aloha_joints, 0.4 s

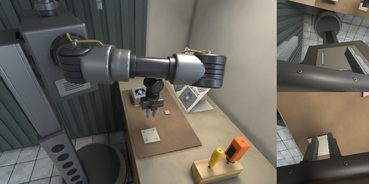R joints 89 38 -119 131 -68 -19 -71, 363 -258 98, 0 0 -100, 94 -34 0, 22. L joints 168 14 -106 115 -46 69 -170, 270 59 593, 0 0 -100, -35 -94 0, 110. Torso joints 827. Base. Camera 1 -700 703, 42 66 -62, 85 -53 1
[2.941, 0.241, -1.842, 2.010, -0.799, 1.210, -2.968, 1.00, 1.560, 0.668, -2.069, 2.286, -1.179, -0.328, -1.245, 0.20, 0.827, 0.000, 0.000, 0.000]

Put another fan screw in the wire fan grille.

[2.941, 0.242, -1.844, 2.010, -0.800, 1.211, -2.971, 1.00, 1.472, 0.788, -2.123, 2.202, -1.087, -0.409, -1.467, 0.20, 0.826, 0.000, 0.000, -0.001]
